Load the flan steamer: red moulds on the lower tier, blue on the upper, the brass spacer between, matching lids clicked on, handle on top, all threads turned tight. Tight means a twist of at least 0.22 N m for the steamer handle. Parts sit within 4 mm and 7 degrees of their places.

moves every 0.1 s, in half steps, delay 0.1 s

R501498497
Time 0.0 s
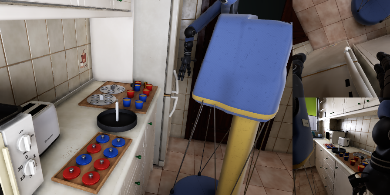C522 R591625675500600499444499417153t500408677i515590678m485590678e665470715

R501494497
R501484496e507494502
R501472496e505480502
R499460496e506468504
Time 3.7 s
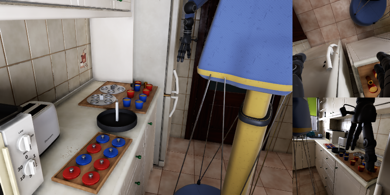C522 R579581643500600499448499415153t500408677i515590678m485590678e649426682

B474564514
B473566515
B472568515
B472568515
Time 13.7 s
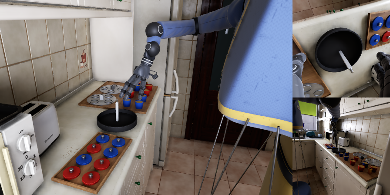C522 R486605499465592481459467415153t500408677i515590678m485590678e582517600

R478490485511490500500e452470491
R478490486511492500500e454472491
R480488486511492500500e456472490
R481488488511492500500e458470489
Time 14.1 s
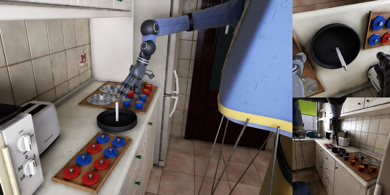C522 R482603497466593486464473411153t500408677i515590678m485590678e571511597

R481488490511492500500e461466491
R480488492509494501500e464464487
R483488493509494501500e468468488
R483488495510494499500e466470489
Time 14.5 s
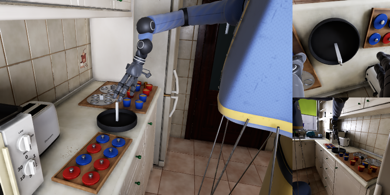C522 R477601496466594491470480407153t500408677i515590678m485590678e562504594

R484488497510494499500e468470488
R484488497511494500500e471468491
R487488498509494501500e480472490
R489488498509496501500e480476490
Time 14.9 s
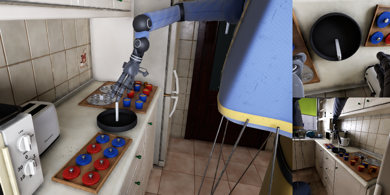C522 R474599496466594496474486405153t500408677i515590678m485590678e555497591

R489488500509496501500e480472492
R489490500509496501500e480474492
R490490501509496501500e482474491
R490488501509496501500e482478491
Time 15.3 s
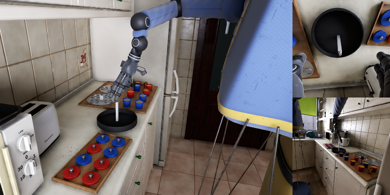C522 R472598497466594500476491403153t500408677i515590678m485590678e550491589

R492490501506498500500e485484493
R490488501506498500500e489482493
R492492503506498500500e492484494
R494492500506498500500e494486496
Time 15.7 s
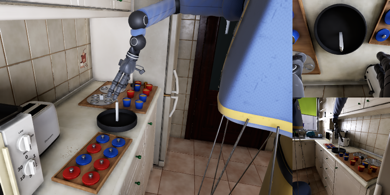C522 R469596498466594504478496402153t500408677i515590678m485590678e546486587

R496492499504498501500e492488494
R496492499504498501500e494488496
R498492501e503492501
R498494501503500501500e503496501
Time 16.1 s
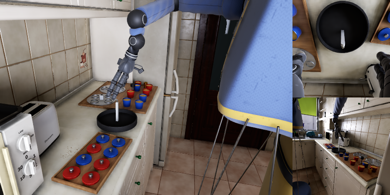C522 R468595499465594506479499402153t500408677i515590678m485590678e544483585

R499494498503500501500
hold
R501496497
hold
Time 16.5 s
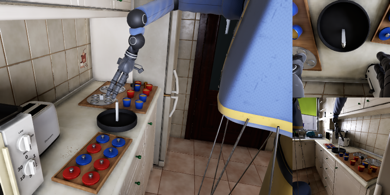C522 R468595499465593507479499402153t500408677i515590678m485590678e543482585

hold
R501498496
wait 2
R502496493
hold
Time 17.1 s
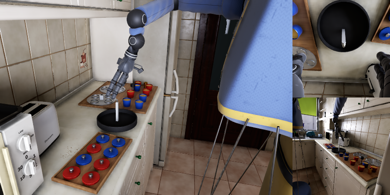C522 R468595499465593507479499402153t500408677i515590678m485590678e543482585

hold
R501496496
hold
R501496497t500503500i500497500m500497500
R498492505502498499500t500512500i500489500m500489500
R493488515502496499500i500488500m500488500
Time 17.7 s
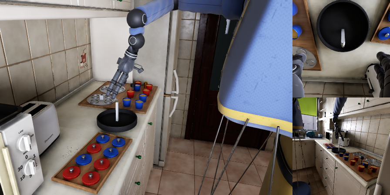C522 R468594499465593507480500402151t500412677i515586679m485586679e543482585

R484500539500494500500t500510499i500489499m500489499
R474518564500492500500t500508499i500490499m500490499
R468532583500488500500t500507500i500489500m500489500e566528538
R464536591500486500500t500506500i500488500m500488500e563530535
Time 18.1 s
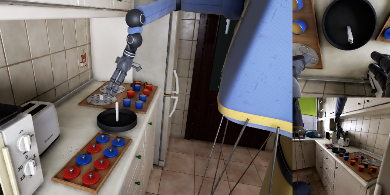C522 R462597511465594505486500401124t500425677i515571678m485571678e552485590

R463538594501486502500t500506500i500487500m500487500e560528532
R462536590501488502500t500507500i500488500m500488500
R462534590501488502500t500508500i500488500m500488500
R464536589501488502500t500508500i500488500m500488500
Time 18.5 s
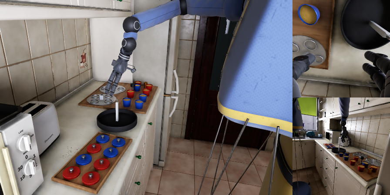C522 R454606530465594502495500400102t500433677i515557678m485557678e562490595

R462536592501486502500t500509500i500488500m500488500
R463536594501486502500t500509500i500488500m500488500
R462536592501488502500t500510500i500488500m500488500e513514506
R462534590501488502500t500510500i500488500m500488500
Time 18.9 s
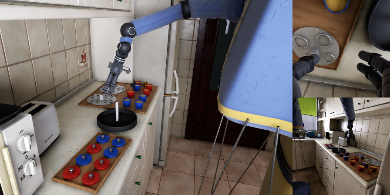C522 R447613548465594498504500400080t500442677i515545678m485545678e567494597

R465530582503488501500t500510500i500488500m500488500
R469528575503490501500t500512500i500489500m500489500
R478522557501492502500t500512500i500495500m500495500
R487512534501494502500t500512500i500496500m500496500
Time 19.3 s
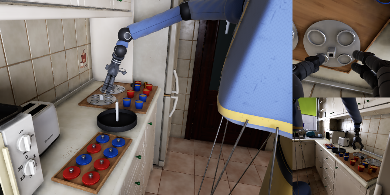C522 R439621566465593495513500401051t500457677i515530678m485530678e566497597

R495504517t500512500
R499498503t500503499i500496499m500496499
Rt500514496i500487497m500487497
Rt500502500i500499500m500499500
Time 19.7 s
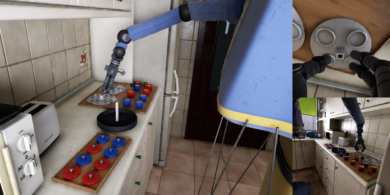C522 R438621569464593495514500401040t500466676i515528678m485528678e566497597

Rt500514497i500492498m500492498
Rt500498502i500507502m500507502
Ri500505501m500505501
R501496497
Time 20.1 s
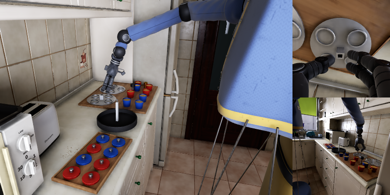C522 R438621569464593495514500401027t500474675i515524677m485524677e566497597

hold
hold
R493510498
R484524502499498498500
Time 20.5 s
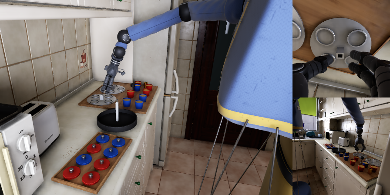C522 R437623569464593495514500401035t500470677i515528678m485528678e566498596

R478540499e460522482
R477546500
R483540495
R492526496
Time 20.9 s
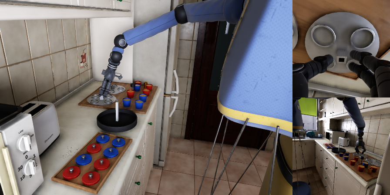C522 R432632569466594494515500401035t500470677i515528678m485528678e559502593

R499508496
hold
hold
hold
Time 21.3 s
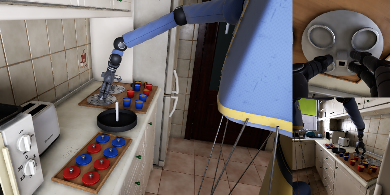C522 R432633569465594494515500401035t500470677i515528678m485528678e559503593

Rt500504500i500496500m500496500
Rt500505500
Rt500505500i500496500m500496500
Rt500505500i500496500m500496500
Rt500505500i500496500m500496500
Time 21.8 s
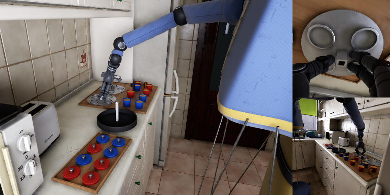C522 R432633569465594494515500401026t500476677i515524678m485524678e559503593

Rt500505500i500496500m500496500
Rt500505500i500496500m500496500
Rt500501500i500501500m500499500
Rt500504498i500497499m500497499
R501498497t500509496i500494497m500494497
Rt500512495i500491497m500491497
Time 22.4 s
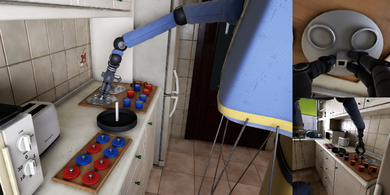C522 R432633569465594494515500401019t500480676i515521678m485521678e559503593

hold
hold
R501478496
R504458492
R512434473500502500500
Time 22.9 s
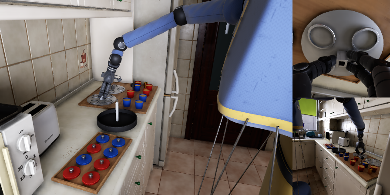C522 R432630568465594494515500401018t500480676i515521677m485521678e559502593

R524422449500504500500e516466509
R535420426500508500500e516462509
R543428411500512500500
R546438403500512500500
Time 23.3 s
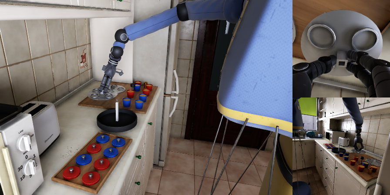C522 R439616555464593497510500400018t500480676i515521678m485521678e564495596

R546438401500512500500
R546444403499510498500
R546442401499510498500e485476495
R546442401499512498500e478470491
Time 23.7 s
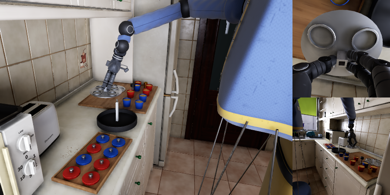C522 R449604536464593500502500400018t500480676i515521678m485521678e564490596

R548440401500512500500e477470489
R550444400499510498500e469476485
R548444401499510498500e461472480
R545444399500512500500e450464473
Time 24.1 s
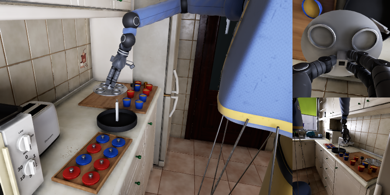C522 R458594519464593502495501400018t500480676i515521678m485521678e557483592

R547458399499514498500e444470469
R541490411499514498500e442492467
R533530431499514498500e448516472
R520546461499510498500e464530481
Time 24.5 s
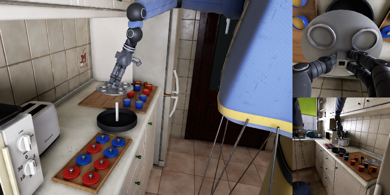C522 R467590501465593506485501401018t500480676i515521678m485521678e544480585

R509538484500506500500e485526493
R503520497
hold
hold
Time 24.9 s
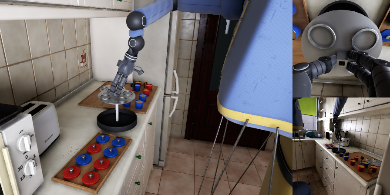C522 R468598498465593507481500402018t500480676i515521678m485521678e542484584

hold
hold
hold
R501506497497498499500
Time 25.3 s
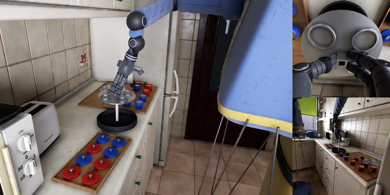C522 R468597497465593507481500402018t500480676i515521678m485521678e541484584

R502514499495496498500
R502518499495496498500m500491497
R501516497
R501516497
